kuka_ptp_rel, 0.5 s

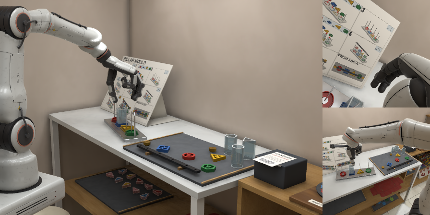R joints -3 -1 108 -50 54 46, 628 -50 945, 5 -3 -100, 79 -61 6, 62, tips 21 25 177, 34 108 178, 9 108 178, -14 57 87, -31 56 79. Torso joints 340. Base. Camera -880 -1125 1350, 84 49 -24, 51 -86 0

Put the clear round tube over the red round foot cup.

PTP_REL {A1 13.98, A2 -3.63, A3 1.76, A4 9.31, A5 -4.44, A6 -13.76}
GRIP(62.7)
SET_ring({ring_x 0.5, ring_y 0.0, ring_z 3.8})
SET_little({little_x -0.4, little_y -0.5, little_z 3.6})
